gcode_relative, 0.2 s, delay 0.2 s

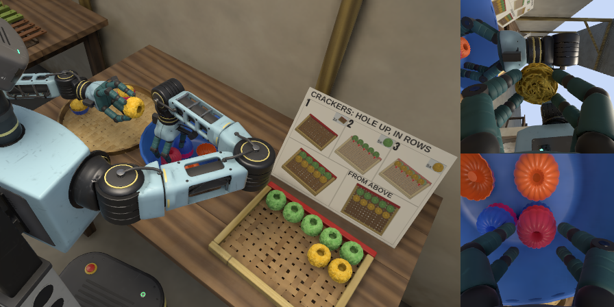R 391 -136 83, 0 6 -100, -100 6 0, 52, tips 19 -35 131, 19 33 131, -19 35 131, -19 -34 131. L 371 -30 231, -6 -99 8, 1 8 100, 37, tips 19 26 131, 19 -27 131, -19 -27 131, -19 27 131. Base. Camera -223 -549 908, 62 22 -75, 40 -91 6

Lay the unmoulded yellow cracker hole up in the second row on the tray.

T1 G91 G1 X-1.8 Y3.0 Z16.9 A8.4 B-0.4 C-0.1 S53.5
T2 G91 G1 X0.0 Y0.0 Z0.0 A0.0 B0.0 C0.0 S21.7
T2 M100 (index) 0.0 1.0 0.0
